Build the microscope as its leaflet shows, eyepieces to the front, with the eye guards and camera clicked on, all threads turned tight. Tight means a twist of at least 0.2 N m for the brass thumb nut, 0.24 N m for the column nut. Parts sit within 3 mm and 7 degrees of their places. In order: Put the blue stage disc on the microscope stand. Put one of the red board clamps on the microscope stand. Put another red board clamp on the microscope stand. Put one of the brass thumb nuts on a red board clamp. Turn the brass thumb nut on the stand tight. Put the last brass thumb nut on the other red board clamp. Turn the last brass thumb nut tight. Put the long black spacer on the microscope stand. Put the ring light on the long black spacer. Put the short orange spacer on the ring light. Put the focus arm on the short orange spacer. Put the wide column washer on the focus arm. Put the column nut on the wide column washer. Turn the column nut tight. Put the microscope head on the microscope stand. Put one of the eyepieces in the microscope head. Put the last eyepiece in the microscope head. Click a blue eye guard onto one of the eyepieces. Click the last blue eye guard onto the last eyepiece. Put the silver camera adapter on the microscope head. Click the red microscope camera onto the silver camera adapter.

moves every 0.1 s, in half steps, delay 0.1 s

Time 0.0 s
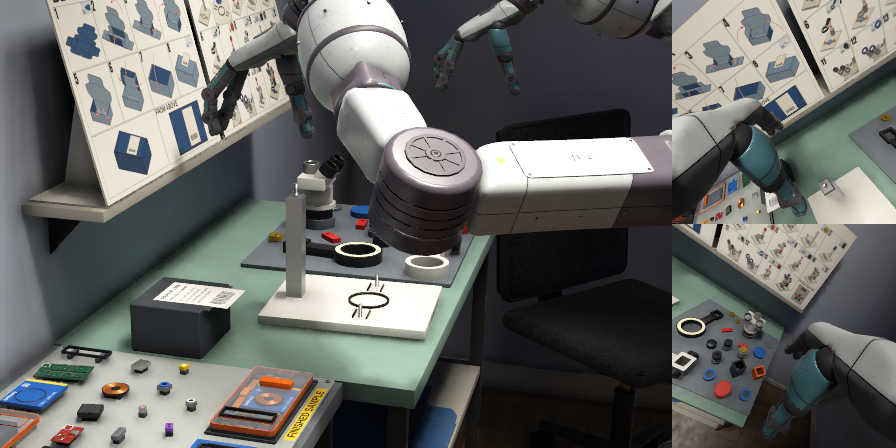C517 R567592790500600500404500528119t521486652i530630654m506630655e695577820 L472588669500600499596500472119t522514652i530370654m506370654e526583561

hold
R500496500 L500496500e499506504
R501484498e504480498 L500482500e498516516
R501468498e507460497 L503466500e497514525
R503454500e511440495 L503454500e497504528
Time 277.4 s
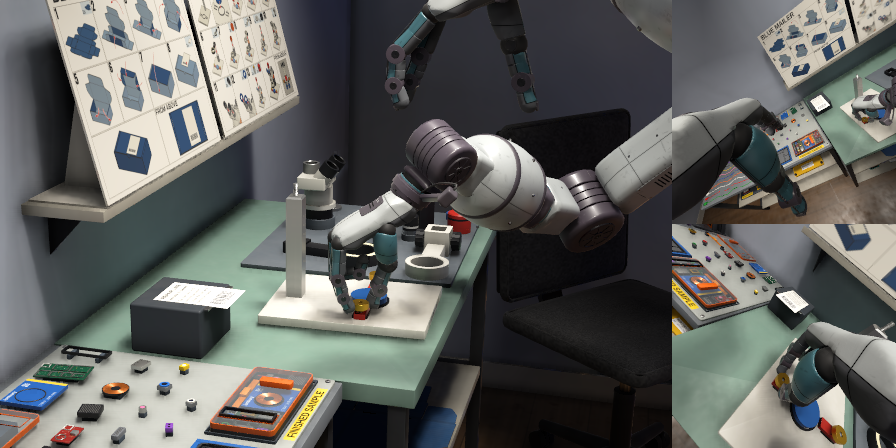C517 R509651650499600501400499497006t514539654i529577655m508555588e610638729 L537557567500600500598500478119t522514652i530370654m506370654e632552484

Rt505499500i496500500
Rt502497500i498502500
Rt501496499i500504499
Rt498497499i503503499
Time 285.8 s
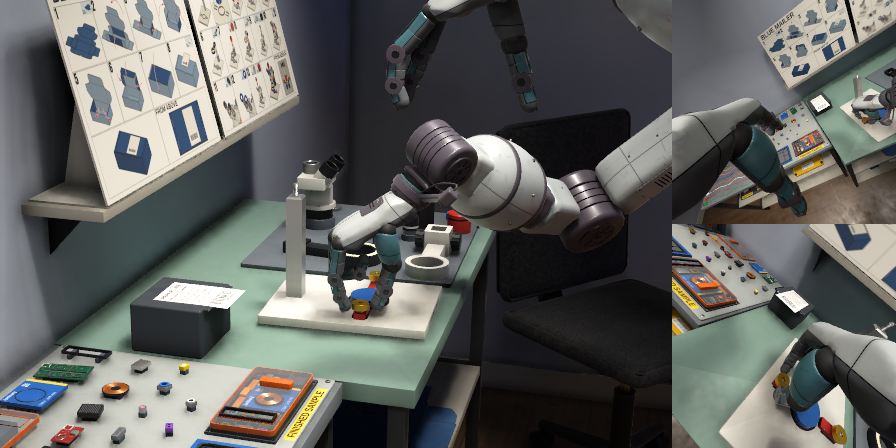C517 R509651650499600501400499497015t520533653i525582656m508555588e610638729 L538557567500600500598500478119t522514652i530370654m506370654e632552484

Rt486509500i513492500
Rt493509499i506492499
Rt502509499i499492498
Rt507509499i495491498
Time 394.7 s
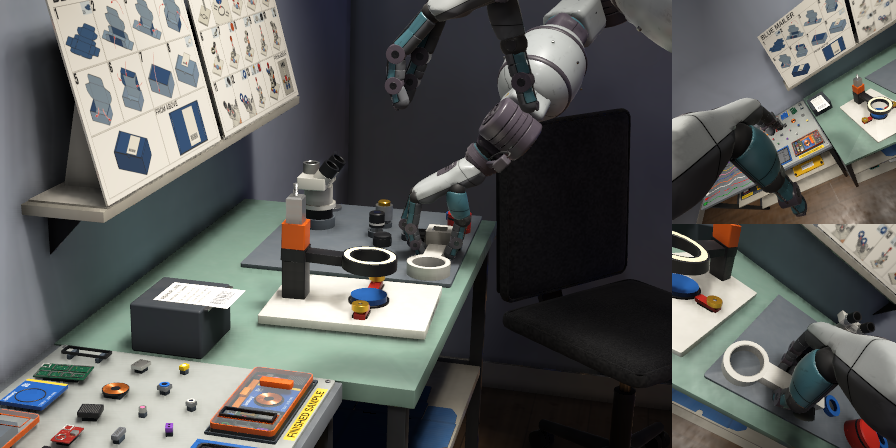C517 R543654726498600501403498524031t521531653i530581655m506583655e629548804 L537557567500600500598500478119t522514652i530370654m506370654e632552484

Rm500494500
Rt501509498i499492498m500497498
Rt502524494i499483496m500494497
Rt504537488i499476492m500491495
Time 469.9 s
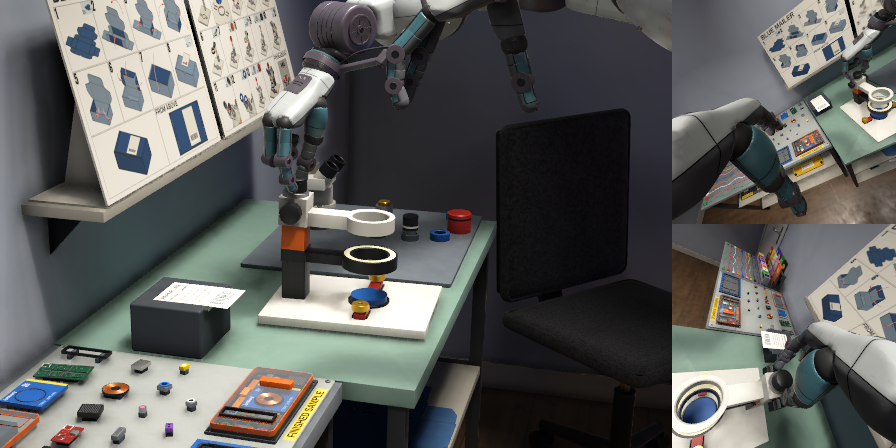C517 R483609673500600500426499432012t502535653i541580655m509556587e589537762 L537557567500600500598500478119t522514652i530370654m506370654e632552484

Rt509511499i494489497
Rt510507500i494492498
Rt510505500
Rt510505500i494494498
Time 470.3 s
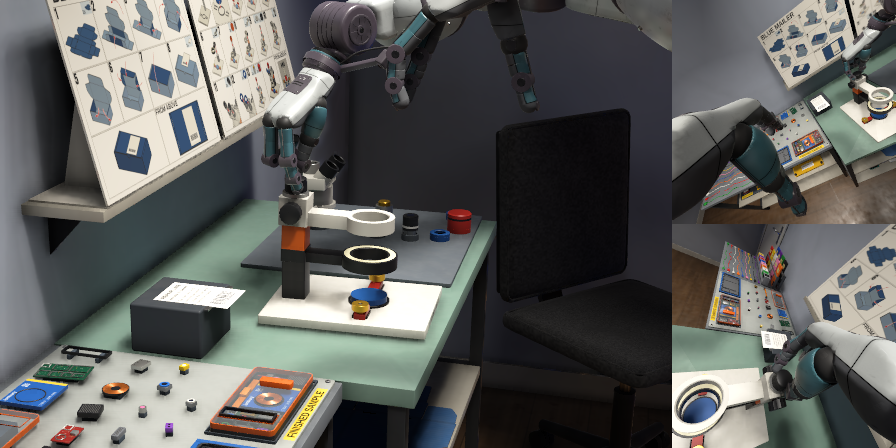C517 R483609673500600500426499432001t502543653i541573654m509556587e589537762 L538557567500600500598500478119t522514652i530370654m506370654e632552484

Rt511505499i494495497
Rt512505498i492495497
Rt513506498i492495497
Rt514507497i492494497
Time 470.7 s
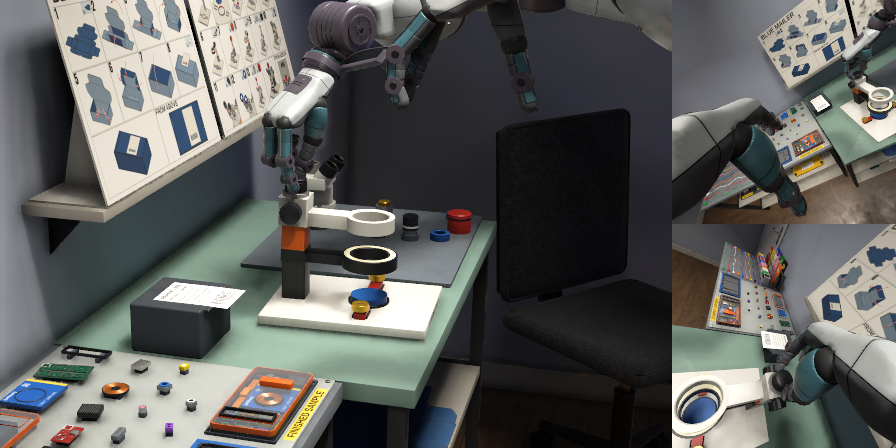C517 R483609673500600499426499432007t508538653i536577655m509556587e589537762 L537557567500600500598500478119t522514652i530370654m506370654e632552484

Rt513508497i493492497
Rt511509497i494491497
Rt505499500i495501500
Rt503497500i498503500
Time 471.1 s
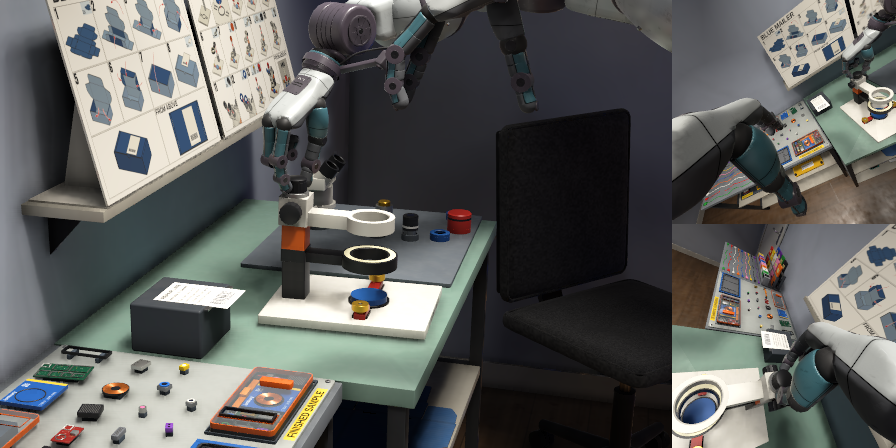C517 R483609673499600499426499432014t518534653i525581654m509556587e589537762 L537557567500600500598499478119t522514652i530370654m506370654e632552484

Rt501496500i499505500
Rt498497500i503503500
Rt490500500i509500500
Rt484505500i516495500
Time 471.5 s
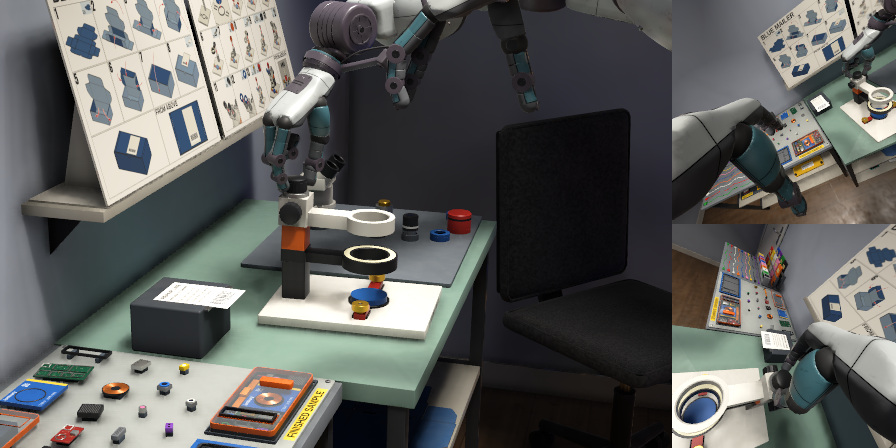C517 R483608673499600500426499432020t520530653i524586654m509556587e589537762 L538557567500600500598500478119t522514652i530370654m506370654e632552484

Rt482510500i517491500
Rt489510500i511491500
Rt498510499i502491499
Rt506511499i495490498
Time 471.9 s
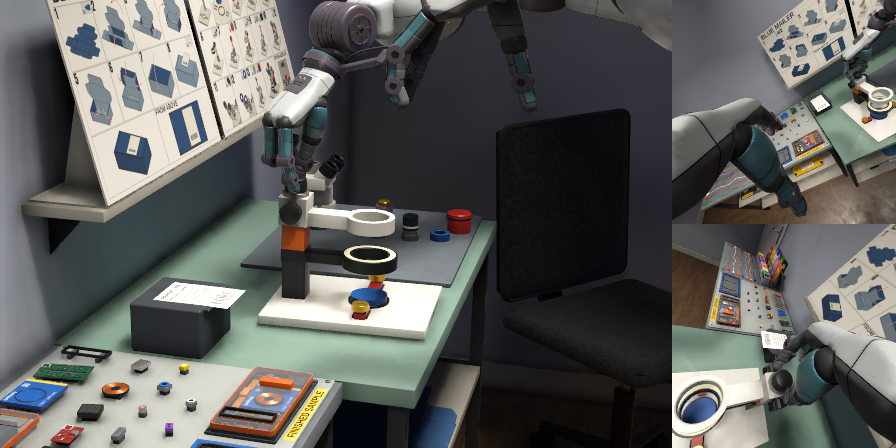C517 R483609673500600500426499432009t500537653i543578655m509556587e589537762 L538557567500600500598500478119t522514652i530370654m506370654e632552484

Rt509511499i493489497
Rt510506500i495493498
Rt510505500i495494498
Rt511504500i494495498
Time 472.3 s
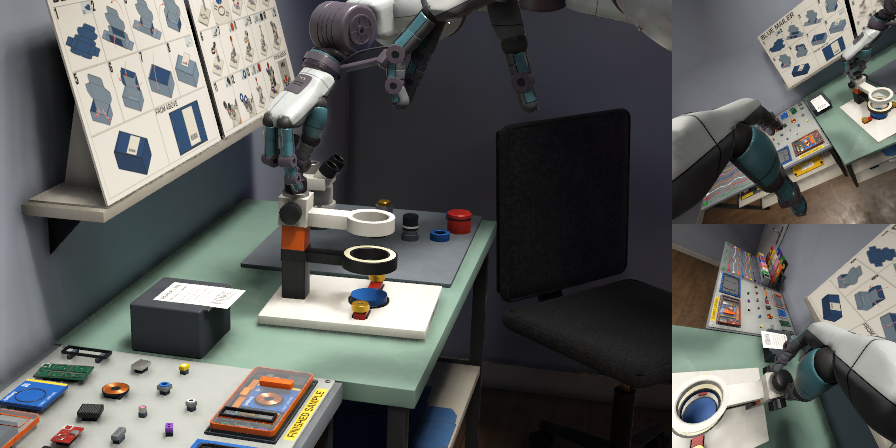C517 R483609673500600500426499432001t503543653i541573654m509556587e589537762 L538557567500600500598500478119t522514652i530370654m506370654e632552484

Rt512505499i493495497
Rt513505498i492495497
Rt513506498i491494497
Rt513507498i491493498
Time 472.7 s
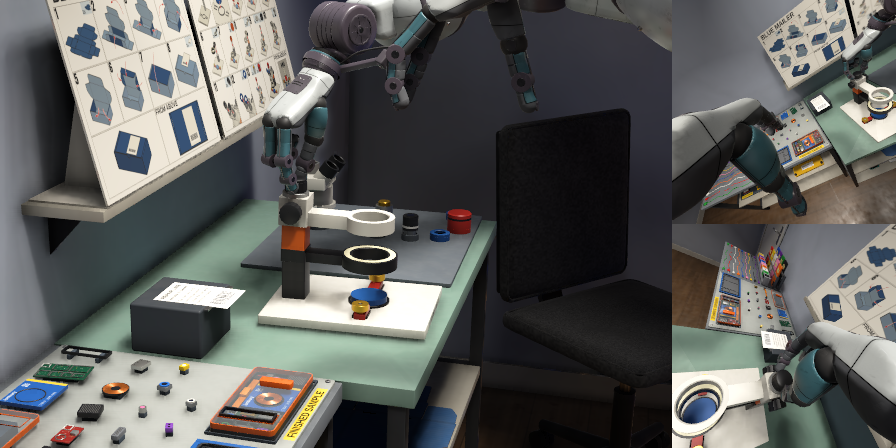C517 R483609673500600500426499432009t509538653i535578654m509556587e589537762 L537557567500600500598500478119t522514652i530370654m506370654e632552484

Rt512509498i493492498
Rt510510497
Rt504498500i498502500
Rt502495500i499505500
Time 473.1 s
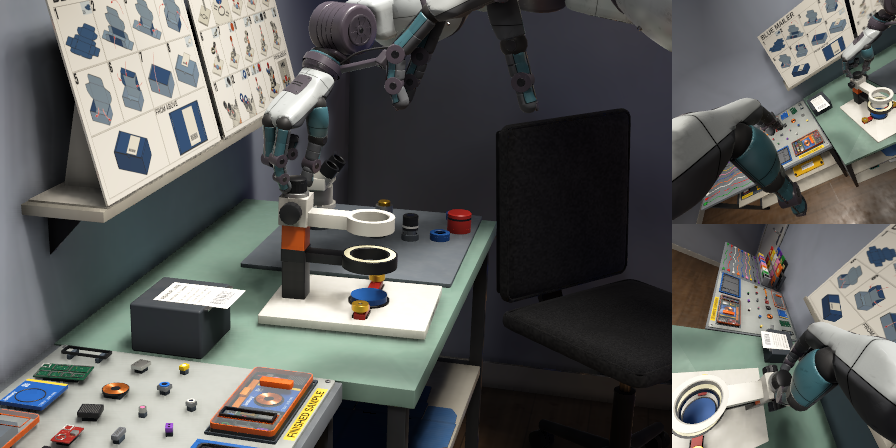C517 R483609673499600499426499432014t519534653i524582655m509556587e589537762 L537557567500600500598500478119t522514652i530370654m506370654e632552484

Rt500496500i500505500
Rt493498500i506502500
Rt486503500i514497500
Rt481508500i517492500
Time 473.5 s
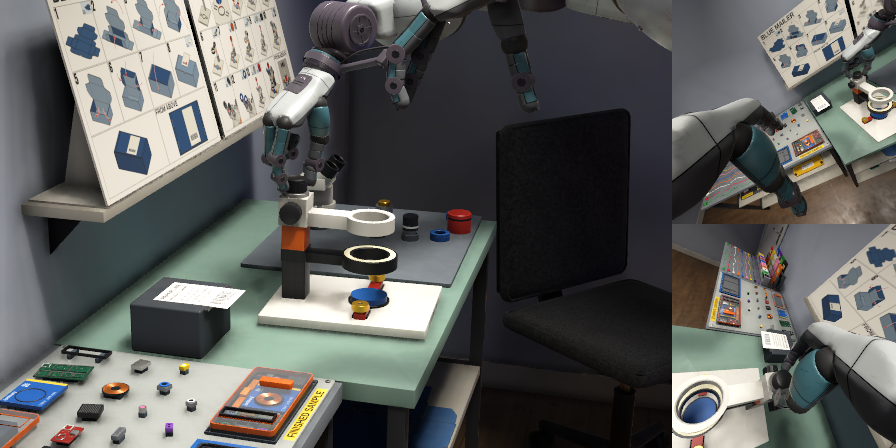C517 R483608673499600500426499432021t519529653i525587655m509556587e589537762 L538557567500600500598500478119t522514652i530370654m506370654e632552484

Rt485510499i514490499
Rt494510499i505491499
Rt504511499i498490498
Rt509511500i494489498
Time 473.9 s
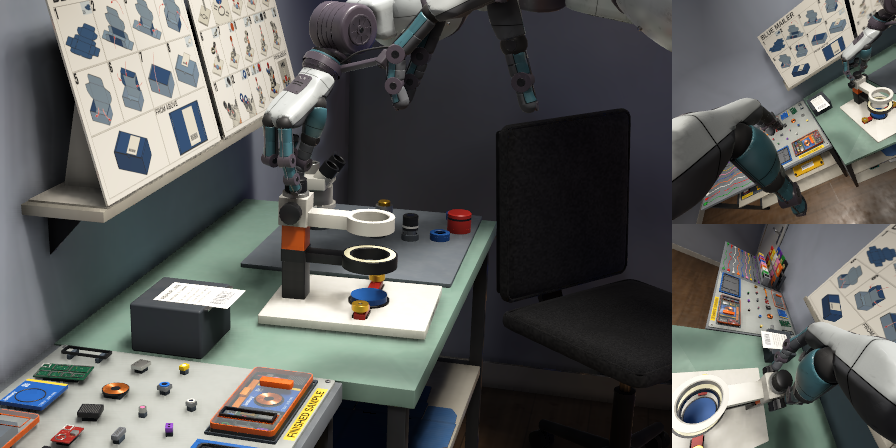C517 R483609673500600500426499432006t500539653i544576654m509556587e589537762 L537557567500600500598500478119t522514652i530370654m506370654e632552484

Rt510507500i494492498
Rt509505500i494494498
Rt510505500i494495498
Rt511505499i493495497
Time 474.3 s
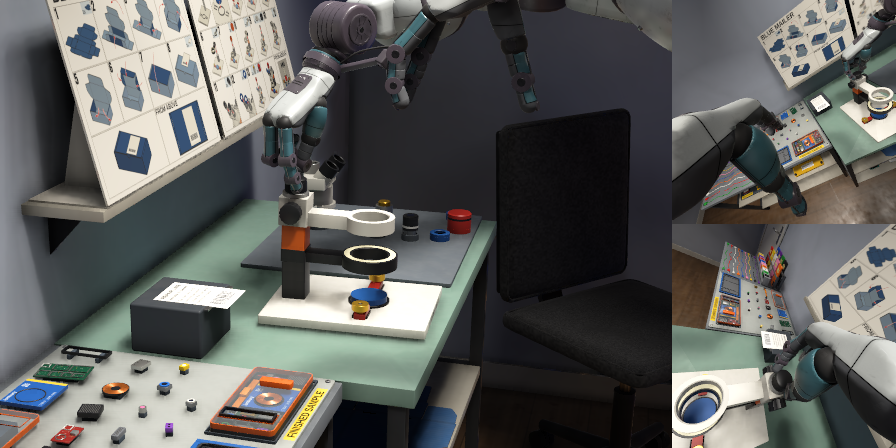C517 R483608673500600500426499432002t504542653i540574655m509556587e589537762 L538557567500600500598500478119t522514652i530370654m506370654e632552484

Rt513505498i493495497
Rt514506498i492494497
Rt514507498i492493498
Rt513508498i493492498
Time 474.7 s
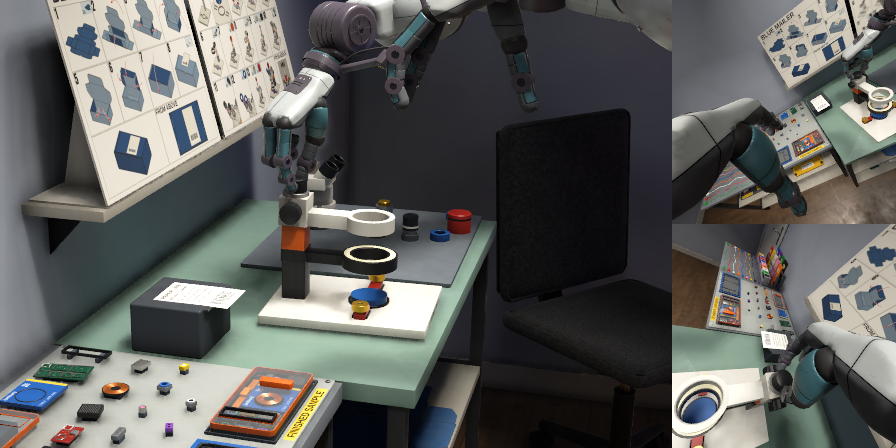C517 R483609673500600499426499432010t511536653i533579655m509556587e589537762 L537557567500600500598500478119t522514652i530370654m506370654e632552484

Rt511510497i494491497
Rt505499499i496501499
Rt503497500i498504500
Rt501496500i500505500
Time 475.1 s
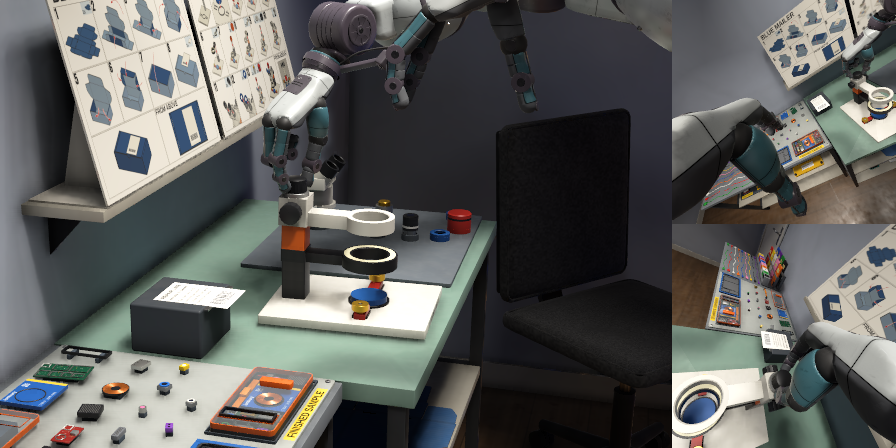C517 R483609673499600499426499432015t520533653i523582654m509556587e589537762 L537557567500600500598500478119t522514652i530370654m506370654e632552484

Rt497497500i504503500
Rt489500500i511499500
Rt482506500i516494500
Rt483510500i516490500
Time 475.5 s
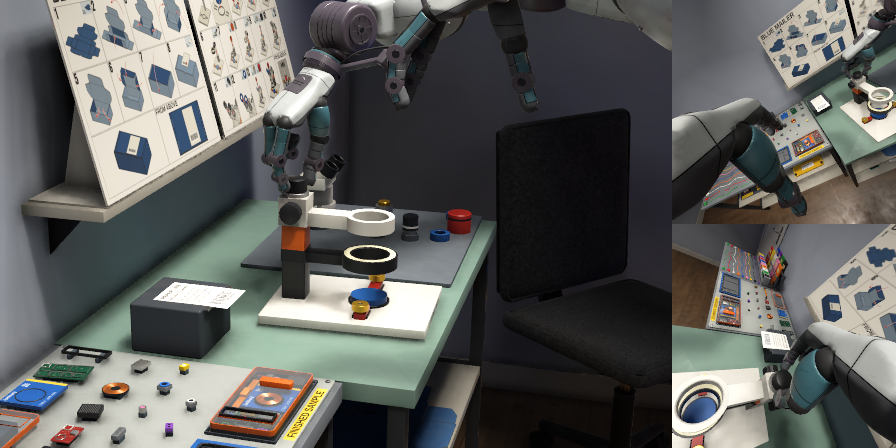C517 R483608673500600500426499432021t516530653i528586655m509556587e589537762 L538557567500600500598500478119t522514652i530370654m506370654e632552484

Rt490511500i509491500
Rt500511500i500491499
Rt507511499i494490498
Rt509510499i493490497
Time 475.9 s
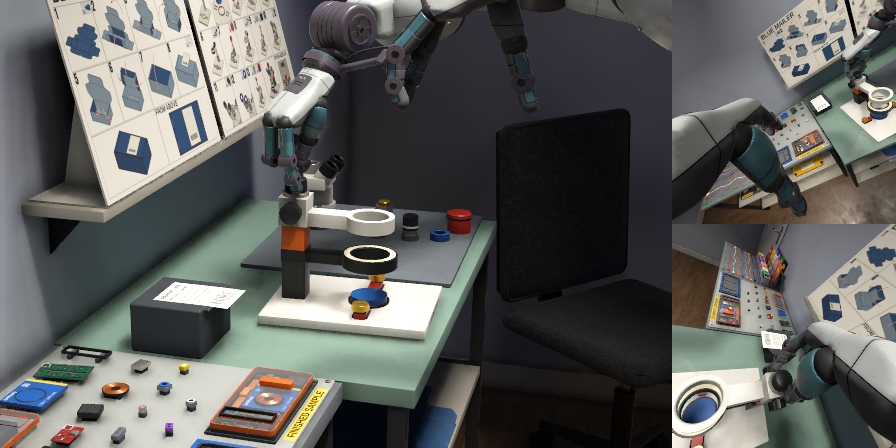C517 R483609673500600500426499432003t500541653i543575655m509556587e589537762 L538557567500600500598500478119t522514652i530370654m506370654e632552484

Rt510506500i495493498
R500500500t510505500i495494498
Rt511504499i494494497
Rt513505498i493495497
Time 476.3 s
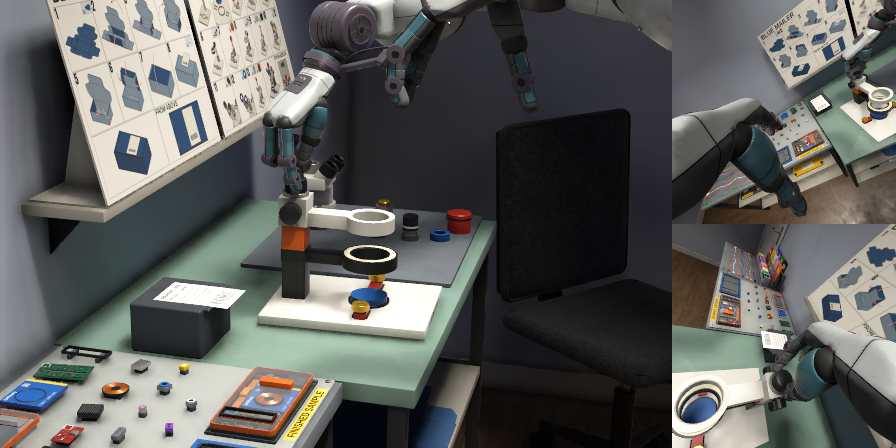C517 R483609673500600499426499432003t504541653i539574655m509556587e589537762 L538557567500600500598500478119t522514652i530370654m506370654e632552484

Rt514505498i492495497
Rt514506498i491494497
Rt514508498i492493498
Rt512509498i493491498
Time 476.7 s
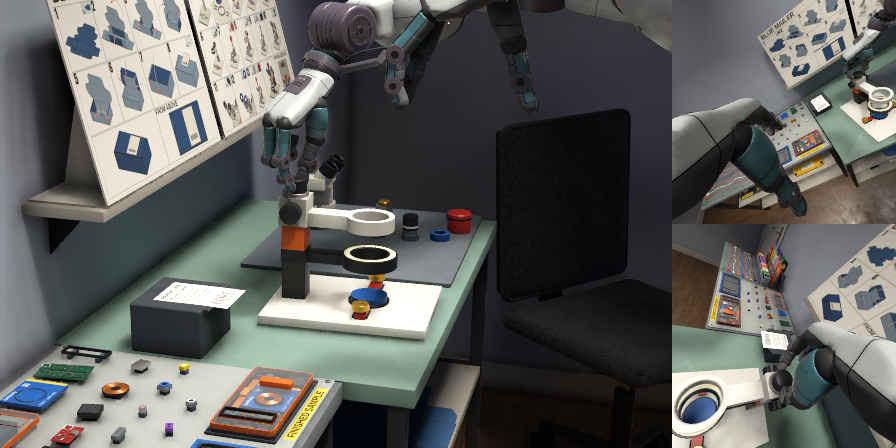C517 R483609673500600499426499432011t512536653i531580655m509556587e589537762 L537557567500600500598499478119t522514652i530370654m506370654e632552484

Rt510510498i496491498
Rt504498500i498502500
Rt502495500i500505500
Rt499495500i502504500
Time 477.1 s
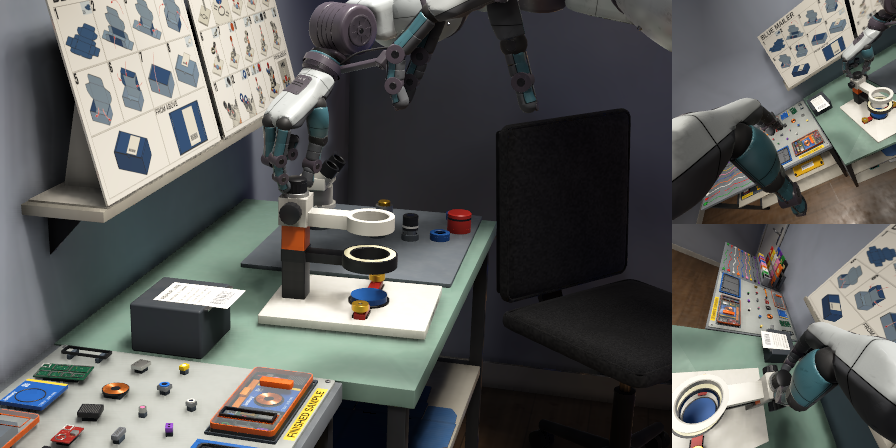C517 R483609673499600499426499432015t520533653i523582655m509556587e589537762 L537557567500600500598500478119t522514652i530370654m506370654e632552484

R500500500t492498500i508501500
Rt484504500i514496500
Rt482509499i517492499
Rt487511499i512490499
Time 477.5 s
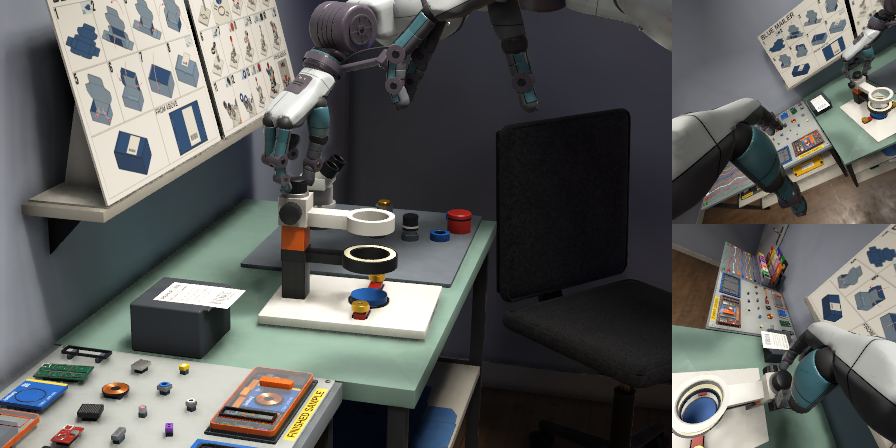C517 R483609673500600500426499432020t512530654i532585655m509556587e589537762 L538557567500600500598500478119t522514652i530370654m506370654e632552484

Rt496510499i504491499
Rt505511500i497490499
Rt509511500i494489498
Rt509506500i494493498
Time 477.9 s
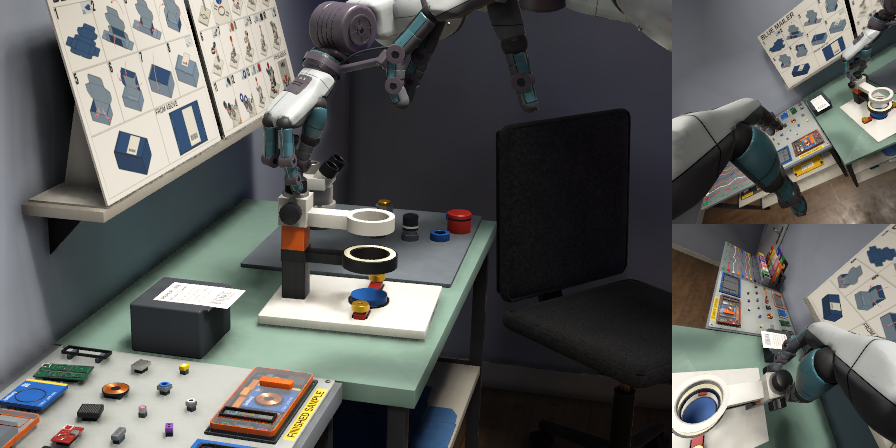C517 R483609673500600500426499432002t502542653i542573654m509556587e589537762 L538557567500600500598500478119t522514652i530370654m506370654e632552484

Rt509505500
Rt511505500i494495498
Rt512505499i493495497
Rt513505498i492495497
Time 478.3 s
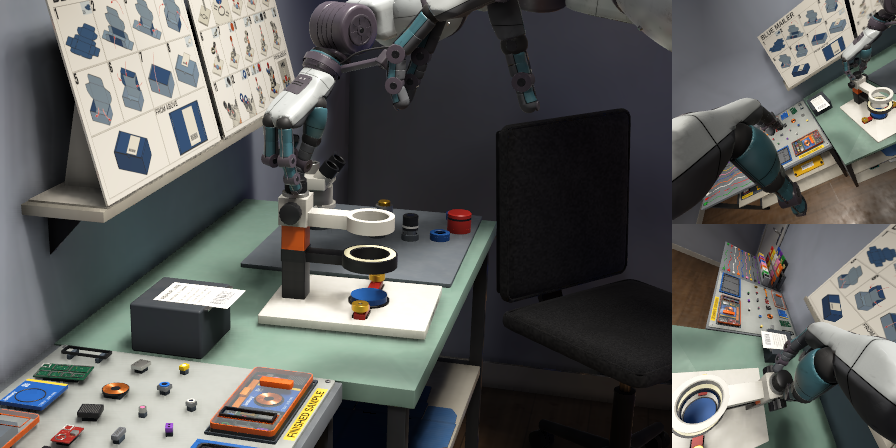C517 R483609673500600500426499432004t504541653i539575655m509556587e589537762 L538557567500600500598500478119t522514652i530370654m506370654e632552484

Rt514506498i491494497
Rt514507498i492493497
Rt513509498i493492498
Rt511510497i495491497
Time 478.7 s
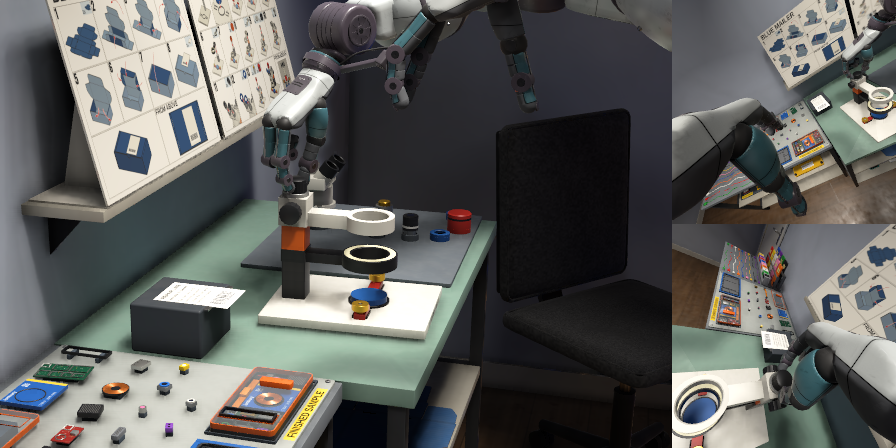C517 R483609673500600499426499432012t514535653i529580655m509556587e589537762 L537557567500600500598500478119t522514652i530370654m506370654e632552484

Rt505499500i496502500
Rt502496500i498504500
Rt501495500i500505500
Rt496497500i505502500
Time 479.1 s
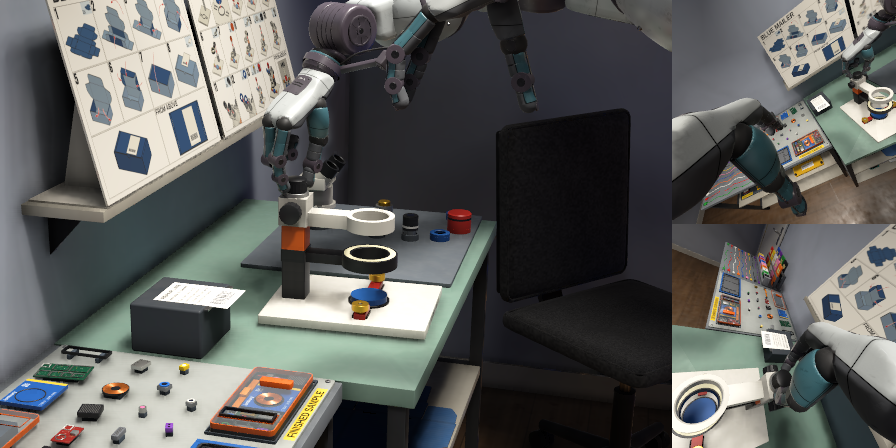C517 R483609673499600499426499432017t520532653i523584655m509556587e589537762 L537557567500600500598500478119t522514652i530370654m506370654e632552484

Rt488502500i513498500
Rt482508500i517493500
Rt483511500i515490500
Rt492510499i507491499
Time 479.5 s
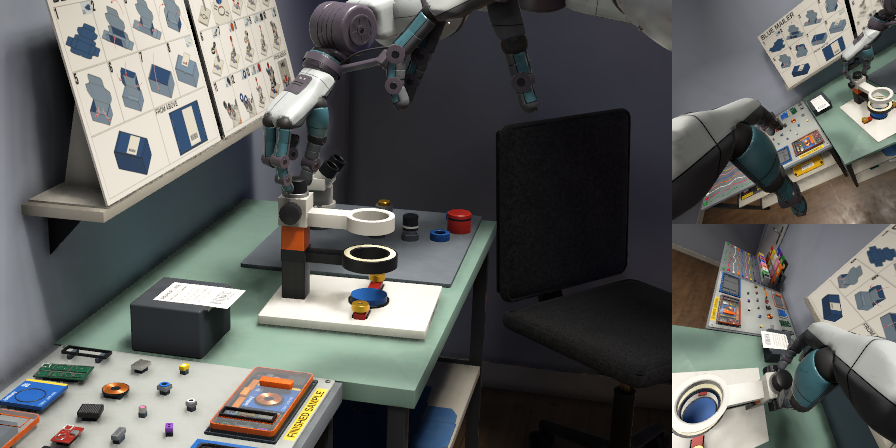C517 R483609673500600500426499432017t508532654i536583655m509556587e589537762 L538557567500600500598500478119t522514652i530370654m506370654e632552484

Rt502510499i499490498
Rt509511500i494489498
Rt510507500i494492498
hold
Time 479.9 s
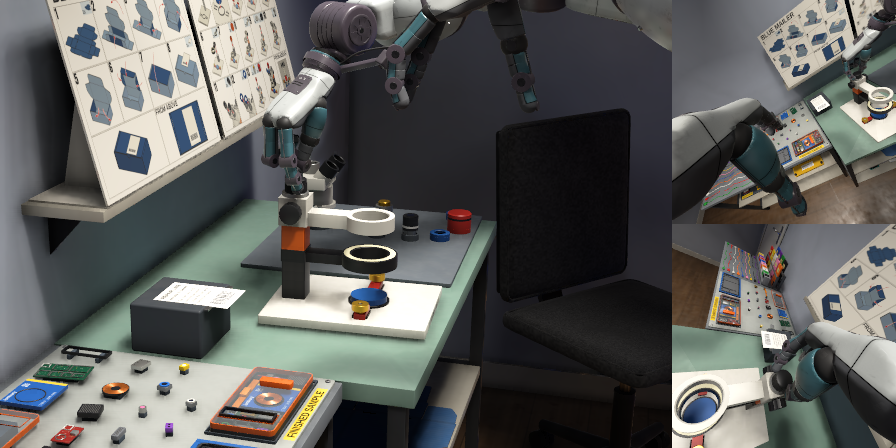C517 R483609673500600500426499432001t502543653i542573654m509556587e589537762 L538557567500600500598500478119t522514652i530370654m506370654e632552484

Rt510505500i494494498
Rt511505499i493495497
Rt513505499i492495497
Rt514505498i491495497
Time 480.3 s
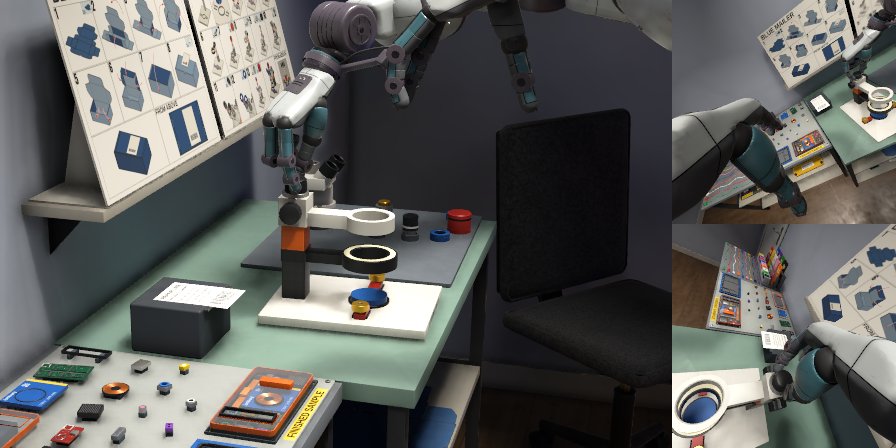C517 R483609673500600499426499432005t505540653i538576655m509556587e589537762 L538557567500600500598500478119t522514652i530370654m506370654e632552484

Rt515507498i492494497
Rt514508497i493492497
Rt512509498i494491498
Rt506499500i495501500
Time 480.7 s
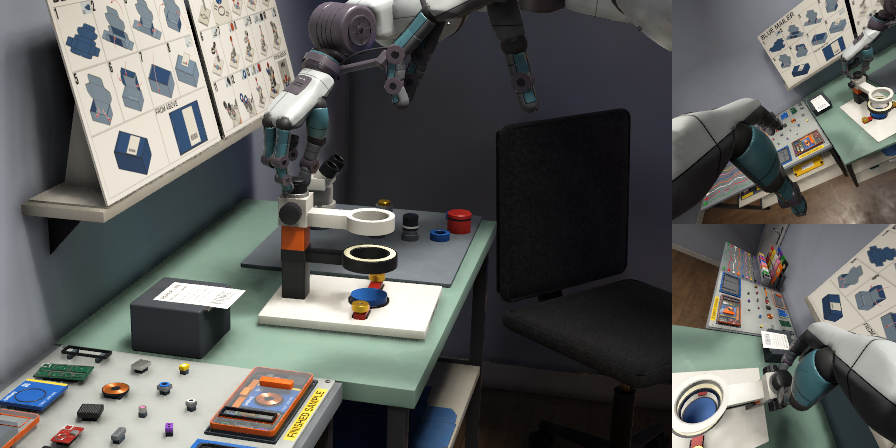C517 R483609673500600499427499432013t515535653i528581654m509556587e589537762 L537557567500600500598500478119t522514652i530370654m506370654e632552484

Rt503497500i497503500
Rt502495500i499505500
Rt498497500i502503500
Rt491500500i510500500
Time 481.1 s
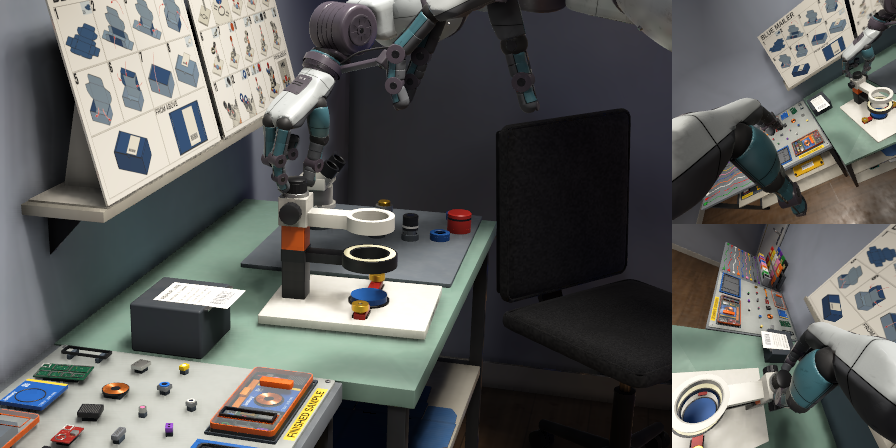C517 R483609673499600499426499432019t520531653i523585655m509556587e589537762 L538557567500600500598500478119t522514652i530370654m506370654e632552484

Rt484505500i516495500
Rt482510500i517491500
Rt488511499i510490499
Rt499511499i502490499
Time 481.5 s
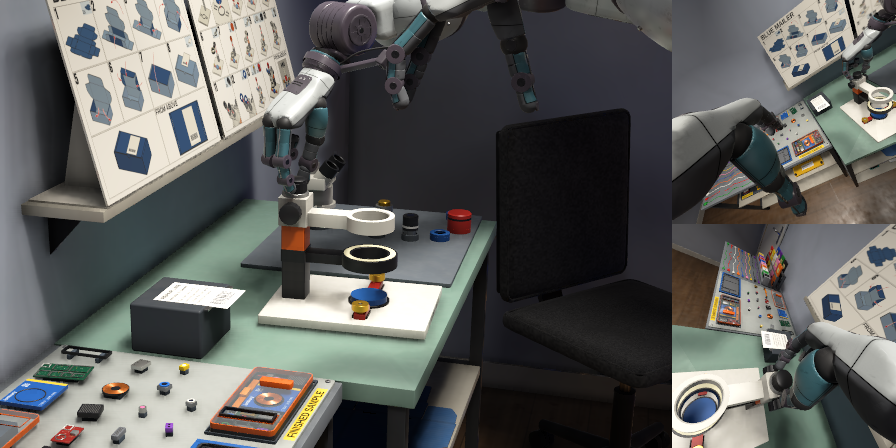C517 R483609673500600500426499432014t504533654i540582655m509556587e589537762 L538557567500600500598500478119t522514652i530370654m506370654e632552484

Rt507511499i496490498
Rt509510500i493490498
Rt509506500i494493498
Rt510505500i495494498
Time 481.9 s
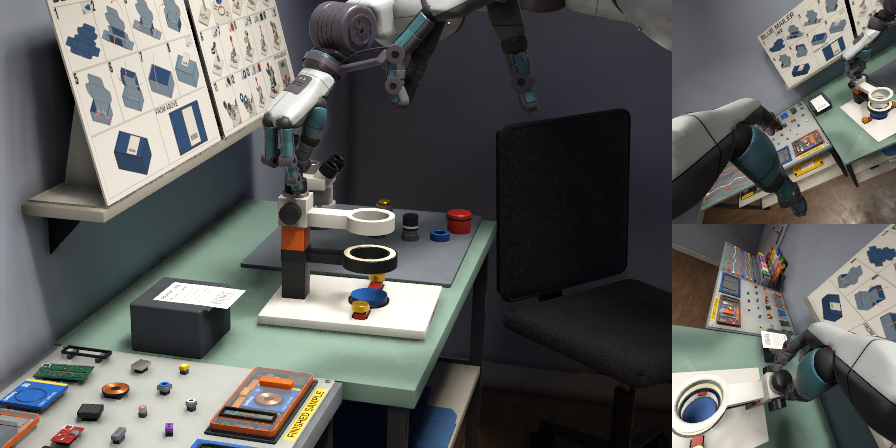C517 R483609673500600500426499432001t502543653i541573654m509556587e589537762 L538557567500600500598500478119t522514652i530370654m506370654e632552484

Rt511504499i494494497
Rt513504499i493495497
Rt514504499i492495497
Rt515505498i492495497
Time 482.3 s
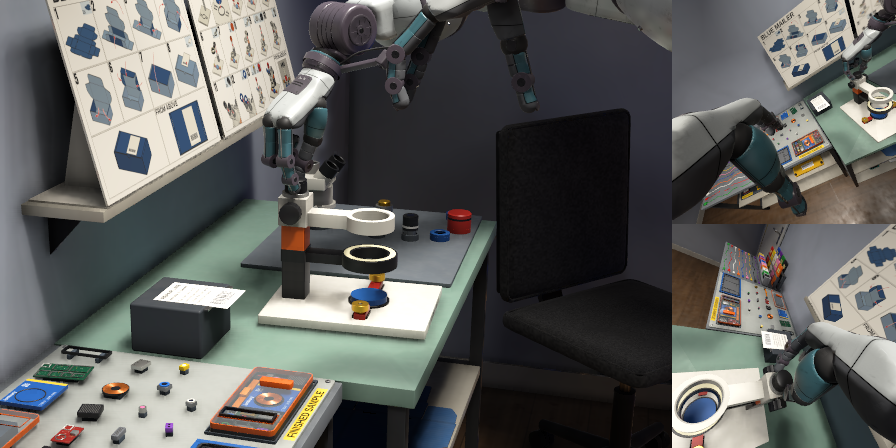C517 R483609673500600499427499432006t505540653i537576655m509556587e589537762 L537557567500600500598500478119t522514652i530370654m506370654e632552484

Rt515507498i492493497
Rt514508498i493492498
Rt512509498i495491498
Rt507508498i497492498
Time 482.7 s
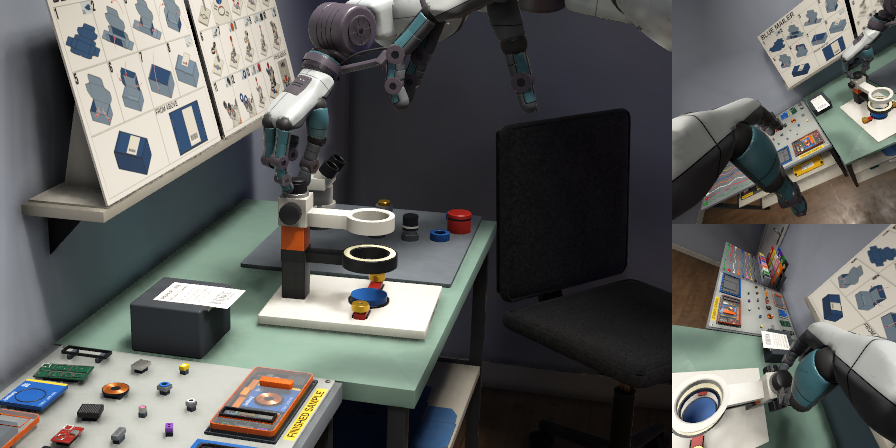C517 R483609673500600499427499432013t515534653i527581654m509556587e589537762 L537557567500600500598500478119t522514652i530370654m506370654e632552484

Rt505502499i499499499
Rt503496500i499505500
Rt503496500
hold
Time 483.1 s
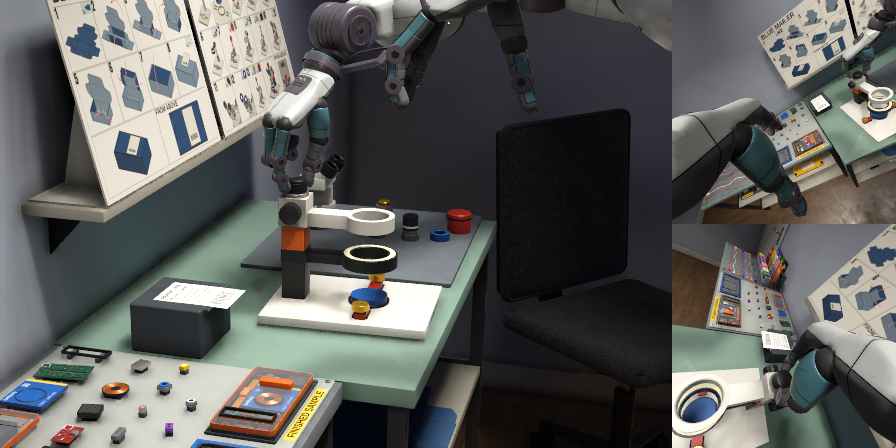C517 R483609673500600499427499432017t520532653i523584654m509556587e589537762 L537557567500600500598500478119t522514652i530370654m506370654e632552484

hold
Ri500501500
Ri499500500
Rm500500502
Ri500501500m500499505
hold
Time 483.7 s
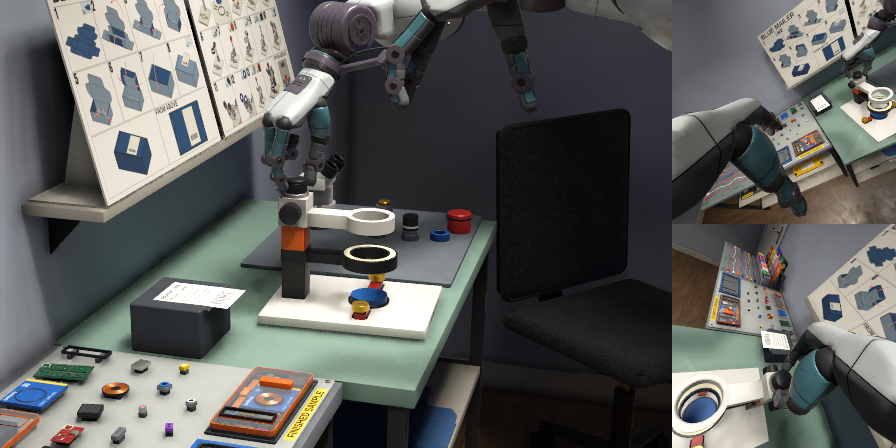C517 R483609673500600500426499432021t521529653i522587655m509555588e589537762 L538557567500600500598500478119t522514652i530370654m506370654e632552484

R500500500500498500500t500501501i500497500m500499503
R500502500500488500500t501504500i500495500
R500502500498482499500t501504500
Rt501505500i501495500
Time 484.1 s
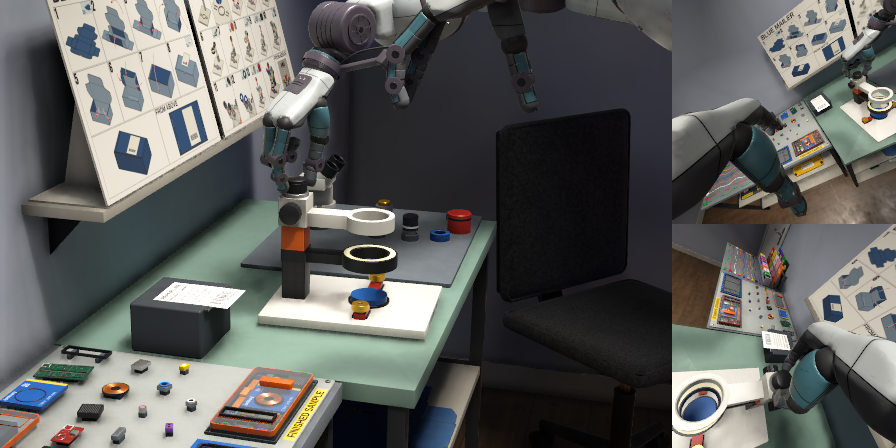C517 R483609673499600500428499430018t521530653i523585655m509554592e589538762 L538557567500600500598500478119t522514652i530370654m506370654e632552484

R499502502500496500500t500501500i500497500
Rt501515496i502484495m500500498
Rt503529490i505471489m500499496
Rt504536486i507464485
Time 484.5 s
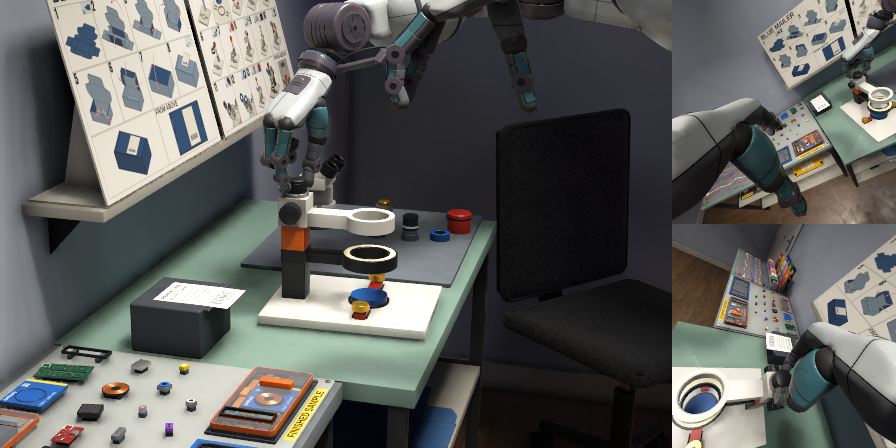C517 R483609673500600499433499426014t521533653i523582655m509554592e589541762 L538557567500600500598500478119t522514652i530370654m506370654e632552484

Rt504535487m500500496
Rt504536487m500500496
Rt504535487m500500496
Rm500500496
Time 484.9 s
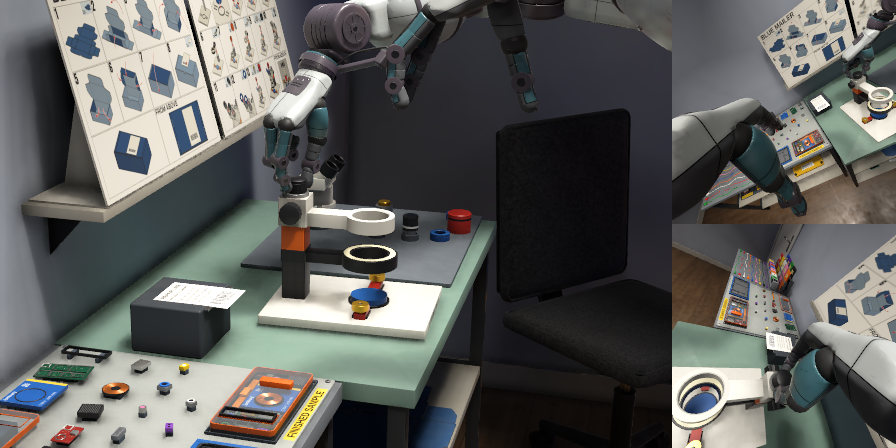C517 R483609673500600499433499426012t521535653i523581654m509554587e589541762 L538557567500600500598500478119t522514652i530370654m506370654e632552484

hold
R500498500500504500500m500500496
R499498502500516500500e501470496
R499496502500530500500
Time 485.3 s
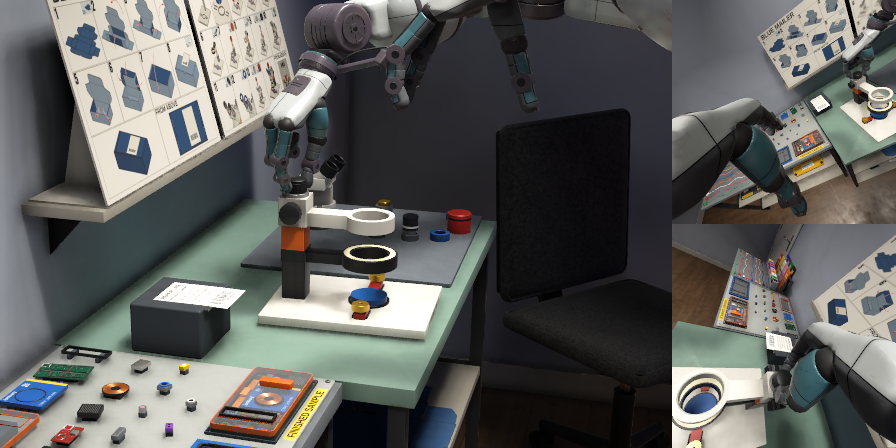C517 R483609673500600499432499427012t521535653i523581654m509554582e589541762 L537557567500600500598500478119t522514652i530370654m506370654e632552484

R499496502501536498500m500502498
R499498502500534500500
R498498503502526501500
R498496503502518501500t508536487
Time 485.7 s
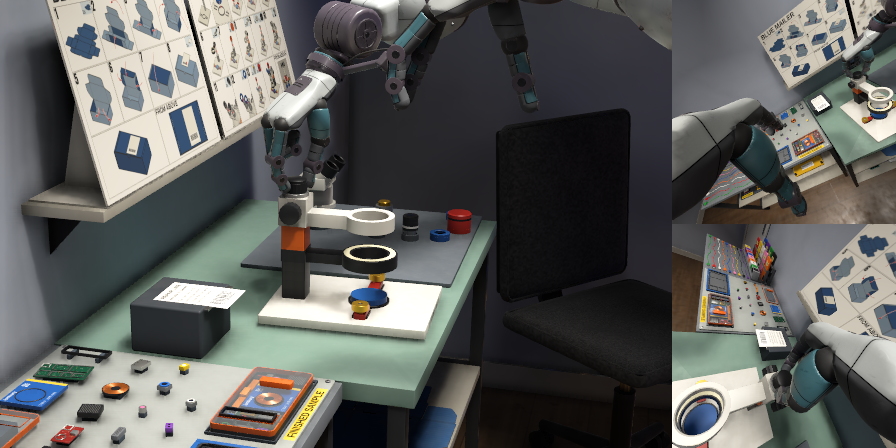C517 R483609673500600499418500443013t518535653i523581654m509555579e590532761 L538557567500600500598500478119t522514652i530370654m506370654e632551484

R498496503502514501500
R498498503500512500500
R498498503500512500500
R498498503500514500500
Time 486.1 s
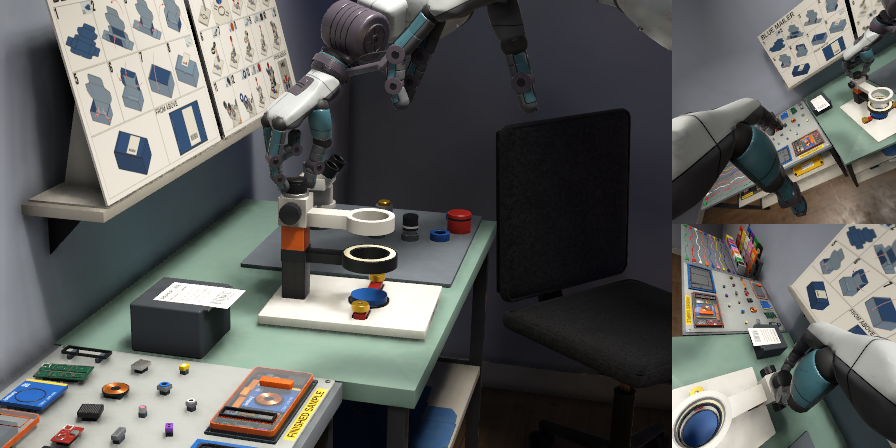C517 R483609673500600499413499451013t519535653i523581654m509556579e590528760 L537557567500600500598500478119t522514652i530370654m506370654e632551484

R498498503502514501500e501474488
R498498503502514501500
R498496503501514498500
R496496505501514498500t509536486
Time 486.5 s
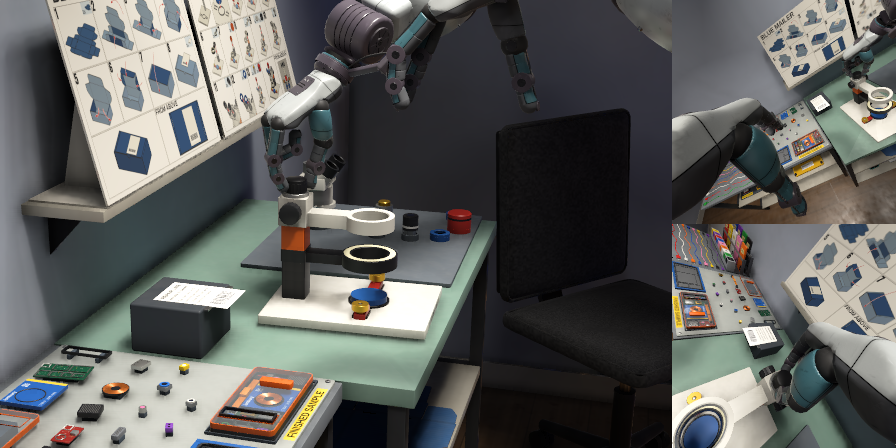C517 R483609673499600499409499459013t519535653i523581654m509556579e590525758 L538557567501600500598499478119t522514652i530370654m506370654e632552484

R496498505502512501500
R499498504502512501500
R498498503500514500500
R498498503500514500500
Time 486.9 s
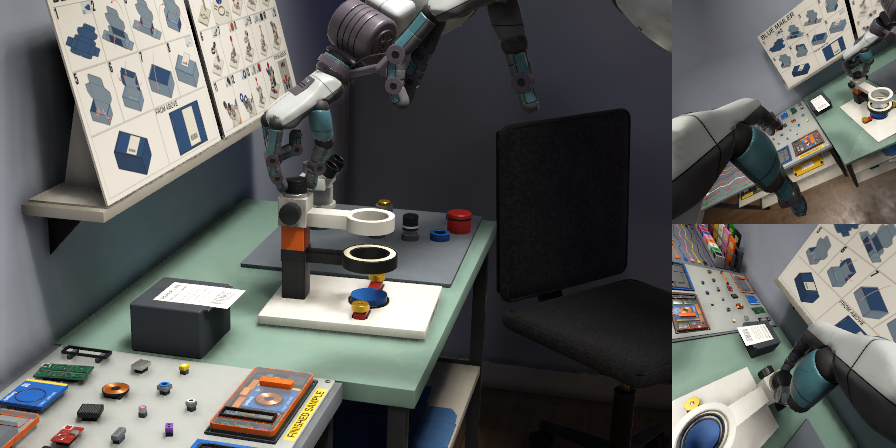C517 R483609673500600499406499466013t520535653i523581654m509556579e590523757 L538557567500600500598500478119t522514652i530370654m506370654e632552484

R498496503500514500500
R499498504502514501500
R499498504502514501500
R498496503501514498500e498484486
